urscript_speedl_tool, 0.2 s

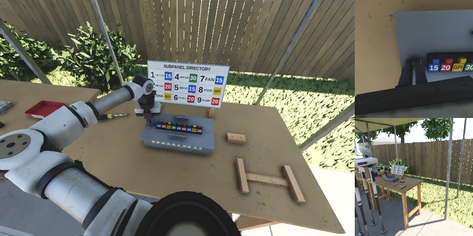R -134 496 446, 0 100 1, 100 0 4, 8. Base. Head 10 46. Camera 584, 0 72 70, 100 0 0

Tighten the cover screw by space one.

speedl(in_tool([0.000, 0.000, 0.000, -0.01, -0.03, 2.26]), a=5)
rq_move(255)
set_base([0.000, 0.000, 0.00])
set_head([0.00, 0.00])
